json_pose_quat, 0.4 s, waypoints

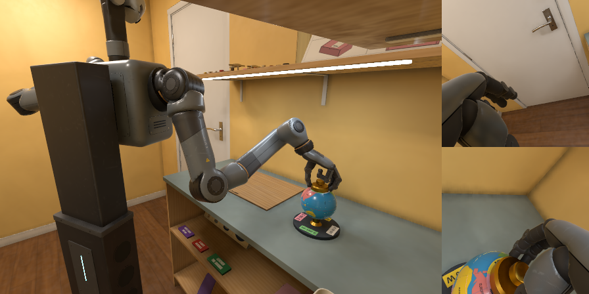R 310 -613 167, 0 -1 -100, 7 -100 1, 51, tips 16 13 123, 27 80 125, 6 81 124, -14 43 56. L 417 443 437, 0 -1 -100, -100 -1 0, 96, tips 17 13 122, 29 -106 123, 6 -107 125, -18 -107 121. Base. Camera -484 -598 495, 88 41 -25, 42 -91 -1
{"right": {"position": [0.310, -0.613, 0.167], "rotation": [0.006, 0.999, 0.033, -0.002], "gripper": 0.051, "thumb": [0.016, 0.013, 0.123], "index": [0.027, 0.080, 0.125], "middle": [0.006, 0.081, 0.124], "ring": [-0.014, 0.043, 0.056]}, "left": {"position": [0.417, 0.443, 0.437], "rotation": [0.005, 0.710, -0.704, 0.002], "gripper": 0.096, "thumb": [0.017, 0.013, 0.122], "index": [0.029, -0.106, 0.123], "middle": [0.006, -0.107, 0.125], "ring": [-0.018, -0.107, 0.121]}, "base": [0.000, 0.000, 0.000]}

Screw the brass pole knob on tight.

{"right": {"position": [0.309, -0.612, 0.169], "rotation": [0.001, 1.000, 0.028, -0.005], "gripper": 0.057, "thumb": [0.017, 0.010, 0.123], "index": [0.027, 0.084, 0.125], "middle": [0.006, 0.084, 0.125], "ring": [-0.013, 0.042, 0.057]}, "left": {"position": [0.417, 0.444, 0.437]}}
